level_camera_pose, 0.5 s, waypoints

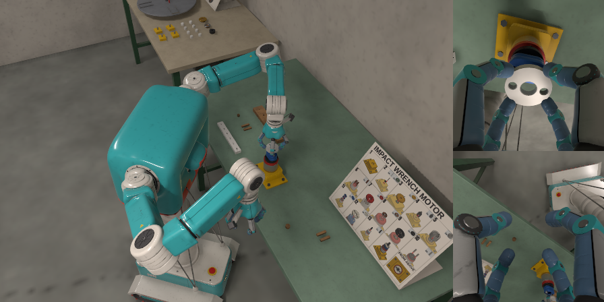R 38 996 646, 0 100 0, -31 0 95, 51, tips 0 -32 123, 33 0 123, 0 32 123, -33 0 123. L 161 1156 1097, 0 100 -1, 99 0 -14, 47, tips 0 30 123, 30 0 123, 0 -31 123, -31 0 123. Base. Camera 1329, -1 73 68, 100 2 0
R509749411500600500469500595051t500500500i500500500m500500500r500500500 L540789524500600499599500486047t500500500i500500500m500500500r500500500 B500500500

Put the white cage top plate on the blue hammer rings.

Ri499500500 L540792525500600500599500486032t500490497i486498496m500514496r514498495
